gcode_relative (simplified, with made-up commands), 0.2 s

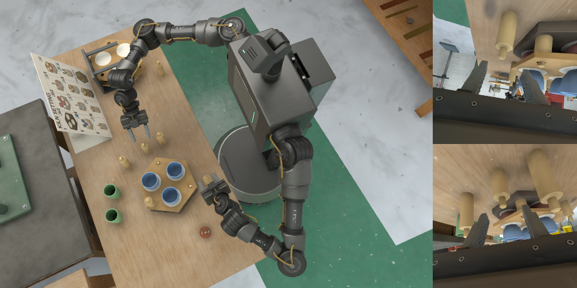R 569 -124 118, 5 61 -79, -100 9 0, 58. L 364 172 118, 13 -75 -64, 99 17 0, 58. Base. Camera 420 487 1495, -11 -31 -94, -93 37 -2

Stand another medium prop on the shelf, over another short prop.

T1 G91 G1 X2.0 Y4.2 Z-1.4
T2 G91 G1 X-4.7 Y0.1 Z-3.4 A-0.2 B-0.3 C-0.4 S57.8
